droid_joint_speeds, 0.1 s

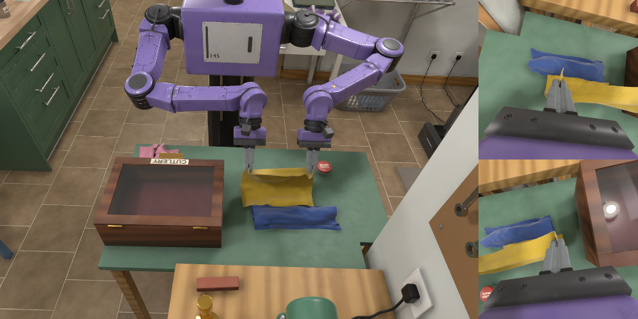R joints 72 10 98 97 -100 -113 -61, 514 63 157, 51 1 -86, 1 -100 0, 2. L joints 77 72 93 126 -103 -81 -95, 509 260 151, 52 0 -86, 1 -100 0, 3. Torso joints 834. Base. Camera 1200 9 931, -68 2 -73, -1 100 4

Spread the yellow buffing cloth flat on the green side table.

[-0.12, 0.06, -0.13, 0.30, 0.10, -0.10, 0.30, 1.00, -0.12, 0.20, -0.11, 0.30, -0.02, -0.04, 0.14, 1.00, -0.003, 0.000, 0.000, 0.00]
